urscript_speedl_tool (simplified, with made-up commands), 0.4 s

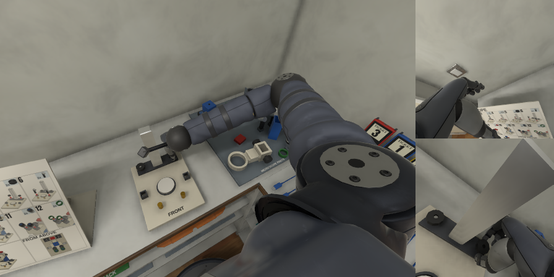R -141 594 416, -1 100 -1, -45 0 89, 17, tips 15 24 125, 15 69 126, 7 45 69, -10 42 62, -22 41 56. L -475 201 176, 0 100 0, 65 0 -76, 96, tips 15 12 123, 21 -106 124, 4 -106 125, -13 -107 122, -28 -104 102. Base. Head -40 50. Camera 644, 0 77 64, 100 0 0

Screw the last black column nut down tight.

right: speedl(in_tool([0.000, 0.000, 0.000, 0.00, 0.00, 0.00]), a=5)
right: rq_move(222)
right: set_thumb([-0.045, 0.018, 0.000])
right: set_index([0.042, -0.014, 0.000])
right: set_middle([0.000, 0.000, 0.000])
right: set_ring([0.000, 0.000, 0.000])
right: set_little([0.000, 0.000, 0.000])
left: speedl(in_tool([0.000, 0.000, 0.000, 0.00, 0.00, 0.00]), a=5)
left: rq_move(0)
left: set_thumb([0.000, 0.000, 0.000])
left: set_index([0.000, 0.000, 0.000])
left: set_middle([0.000, 0.000, 0.000])
left: set_ring([0.000, 0.000, 0.000])
left: set_little([0.000, 0.000, 0.000])
set_base([0.000, 0.000, 0.000])
set_head([0.00, 0.00])
